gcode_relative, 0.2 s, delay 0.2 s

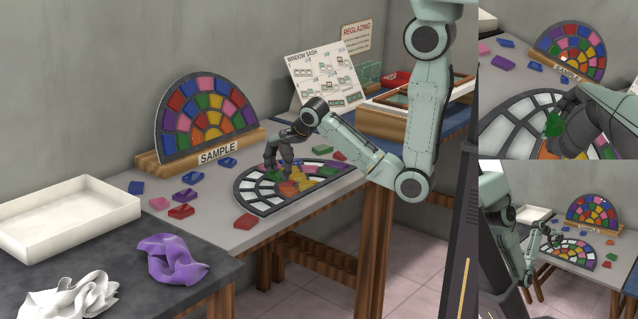R 501 -2 81, 3 5 -100, 89 -47 0, 48, tips 19 22 148, 31 90 150, 8 87 150, -13 51 68. Base. Camera -392 1706 927, 48 -79 -39, -85 -52 1

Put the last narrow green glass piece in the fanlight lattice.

G91 G1 X-3.9 Y12.7 Z-10.1 A0.1 B-0.5 C-0.6 S33.0
